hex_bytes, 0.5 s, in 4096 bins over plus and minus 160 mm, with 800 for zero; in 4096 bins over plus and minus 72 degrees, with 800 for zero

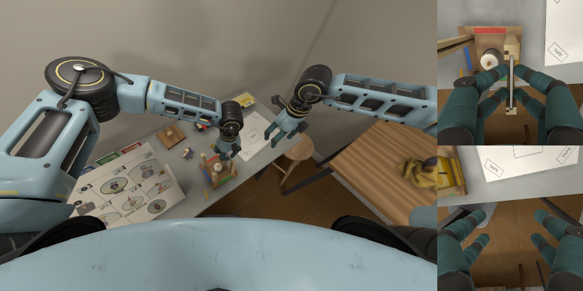R 218 446 291, 0 100 0, 87 0 49, 60, tips 19 -38 131, 19 38 131, -19 38 131, -19 -38 131. L 33 528 264, 0 100 0, 86 0 52, 5, tips 19 12 131, 19 -9 131, -19 -9 131, -19 12 131. Base. Head 0 60. Camera 670, 0 87 50, 100 0 0

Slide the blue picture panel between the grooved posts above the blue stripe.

8008008008008008007528008008008008008008008008008008008008FA7235137FE802798B1880087180680077C7FE80077E80180086D80C800800800800800
